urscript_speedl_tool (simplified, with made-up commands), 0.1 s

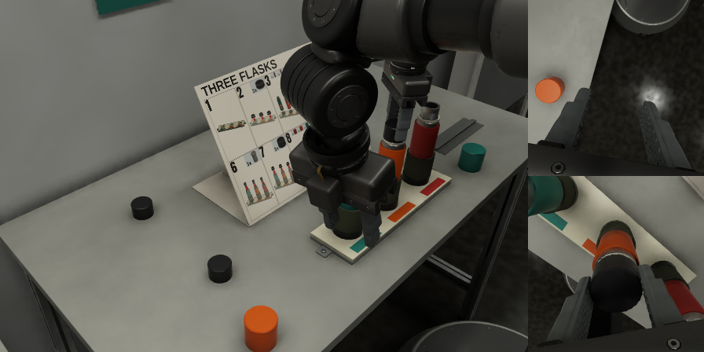R 256 489 842, -1 100 0, -13 0 99, 43. L 109 415 472, 23 96 14, 75 -8 -66, 48. Base. Camera 687, 0 58 81, 100 0 0

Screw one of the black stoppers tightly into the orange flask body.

right: speedl(in_tool([0.000, 0.000, 0.000, -0.02, 0.00, 2.01]), a=5)
right: rq_move(180)
left: speedl(in_tool([0.000, 0.000, 0.000, 0.00, 0.00, 0.00]), a=5)
left: rq_move(143)
set_base([0.000, 0.000, 0.00])
